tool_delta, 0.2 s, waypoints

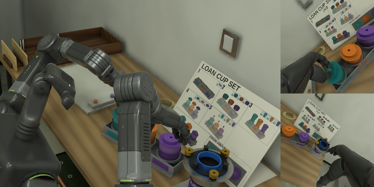R 105 636 824, 0 100 0, 87 0 50, 96, tips 15 -12 123, 21 106 124, 4 106 125, -13 107 122, -28 104 102. L 5 786 1213, 0 100 0, -83 0 -56, 7, tips 15 -35 124, 24 -57 125, 6 -57 125, -10 -43 56, -22 -42 51. Base. Camera 1759, 4 51 86, 100 -8 0

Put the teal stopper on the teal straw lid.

R500500500 L500500502500500500493t501491497i499505498m500504498r500500500l501501501 B500500500
